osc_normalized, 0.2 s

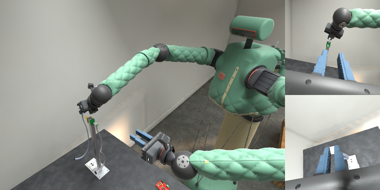R 1106 62 1219, 51 -50 -70, -82 -54 -21, 10. L 893 369 1278, 56 -83 0, -83 -56 0, 24. Camera 1008 829 1737, -25 -83 -50, -96 28 1

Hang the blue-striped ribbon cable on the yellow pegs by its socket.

[-0.003, 0.005, -0.002, 0.000, 0.000, 0.000, 1.00, -0.002, -0.003, 0.002, 0.000, 0.000, 0.000, 0.56]
